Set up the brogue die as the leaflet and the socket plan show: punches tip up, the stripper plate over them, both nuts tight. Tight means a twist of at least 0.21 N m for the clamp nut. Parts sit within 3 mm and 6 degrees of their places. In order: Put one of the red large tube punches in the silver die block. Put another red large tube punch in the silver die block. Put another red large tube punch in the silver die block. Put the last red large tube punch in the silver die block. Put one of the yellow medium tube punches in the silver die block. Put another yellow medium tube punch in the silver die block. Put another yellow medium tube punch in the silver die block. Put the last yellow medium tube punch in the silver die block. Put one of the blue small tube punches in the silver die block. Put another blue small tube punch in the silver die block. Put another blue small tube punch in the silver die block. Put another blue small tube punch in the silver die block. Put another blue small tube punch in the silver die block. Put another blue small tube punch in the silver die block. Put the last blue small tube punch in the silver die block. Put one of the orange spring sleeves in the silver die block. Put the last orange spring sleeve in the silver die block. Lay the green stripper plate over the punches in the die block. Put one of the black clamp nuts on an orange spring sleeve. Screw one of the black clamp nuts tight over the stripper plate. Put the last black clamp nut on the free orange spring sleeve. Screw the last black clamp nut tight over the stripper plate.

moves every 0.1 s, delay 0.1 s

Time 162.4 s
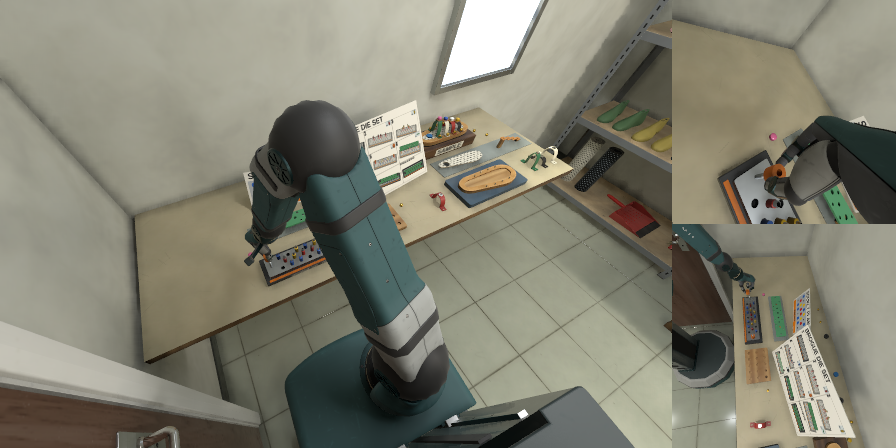C552 R449679363516599493427516567008t517530624i516560625m507545563e495547315 E477552

Rt500510497
R501500500
hold
hold
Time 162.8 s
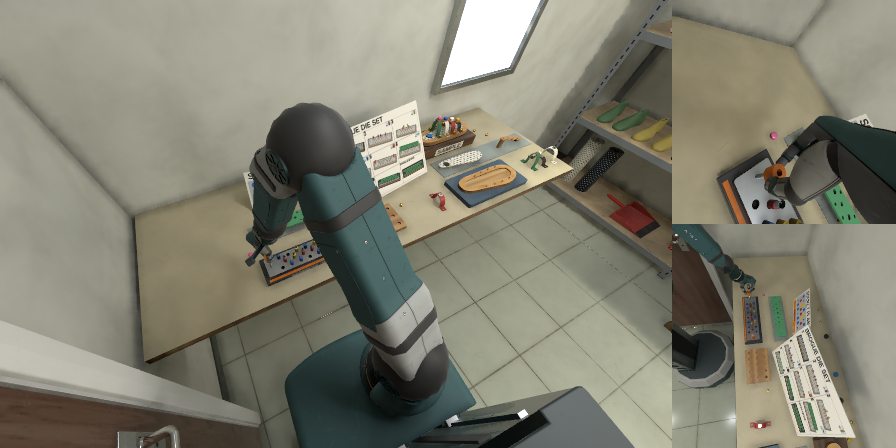C552 R449680364516599494428516567008t516530624i516561625m507545563e495548317 E477552

R501499500
hold
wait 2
R500501501
R499503501
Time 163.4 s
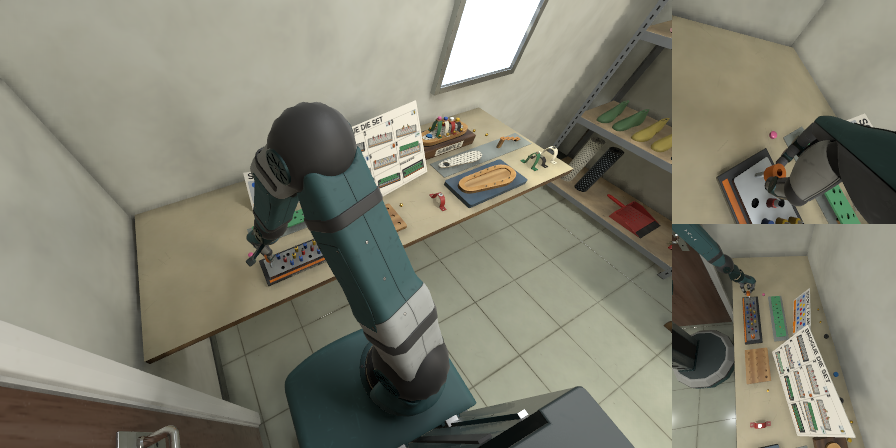C552 R450680364516599494428516567008t516530624i516561625m507545563e495548316 E477552

R498505502
R498505502
R499505501
R501506500
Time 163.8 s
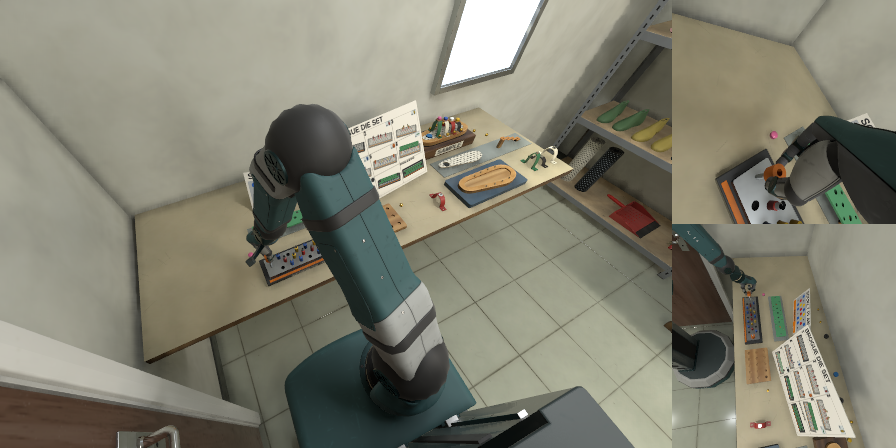C552 R449681364516599494428516567008t516530624i516561625m507545563e494549318 E477552

R501506499
R500506500
R500506500
R500506500
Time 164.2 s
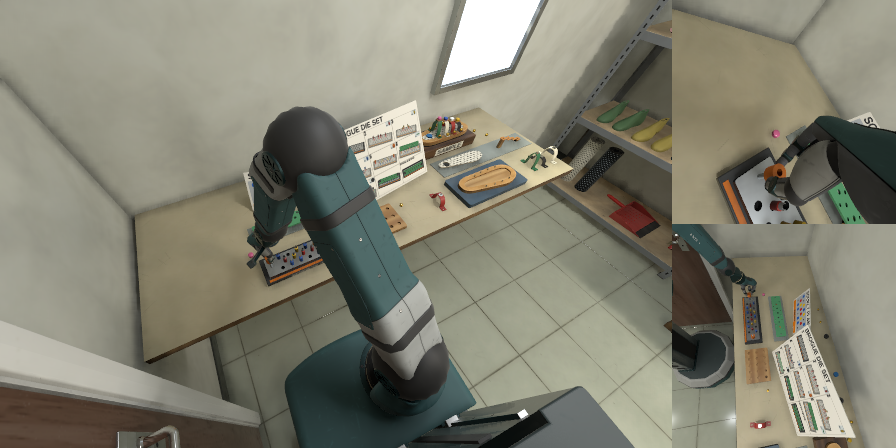C552 R449684364516599494428516567008t516530624i516561625m507545563e493550319 E477552

R500506500
R500506500
R500506500
R500506500
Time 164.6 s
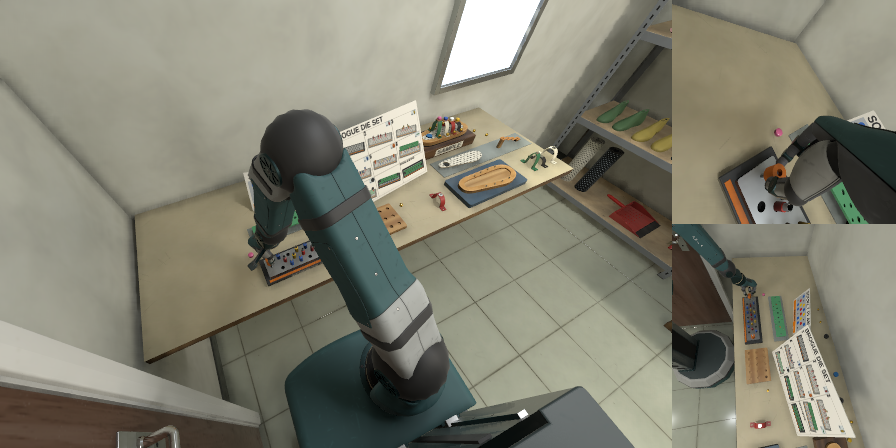C552 R449686364516599494428516567008t516530624i516561625m507545563e491552320 E477552

R500506500t499509497
R500506500
R500506500
R500506500
